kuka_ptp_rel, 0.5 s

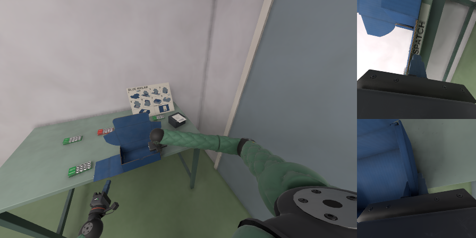R joints 47 39 -65 116 40 -91 -116, 699 -106 871, 33 0 -94, 2 -100 0, 9. L joints -10 42 -32 122 -63 -29 2, 606 210 834, 97 -25 -2, -2 1 -100, 0. Torso joints 752. Base. Camera 139 -31 1528, 75 -31 -58, -38 -93 0

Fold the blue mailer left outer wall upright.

R: PTP_REL {A1 0.06, A2 -0.02, A3 0.03, A4 0.03, A5 0.06, A6 -0.10, A7 0.01}
R: GRIP(6.9)
L: PTP_REL {A1 -0.09, A2 -0.92, A3 0.46, A4 -0.74, A5 -1.97, A6 0.12, A7 1.80}
L: GRIP(1.6)
SET_torso({t1 -1.1})
SET_base({forward 0.0, left 0.1, turn_left 0.04})
